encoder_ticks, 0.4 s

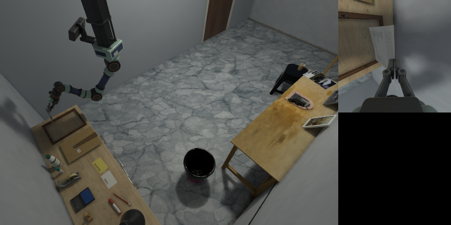R joints -50 33 104 10 -93 -100, 363 501 1047, 30 64 -71, 29 64 71, 1. Torso joints 245. Base. Camera -957 984 2248, 25 -56 -79, -92 -40 -1
1477,2429,3231,2166,987,907,1,245,0,0,2048

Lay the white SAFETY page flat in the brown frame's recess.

1478,2396,3241,2166,1008,903,0,245,0,0,2048
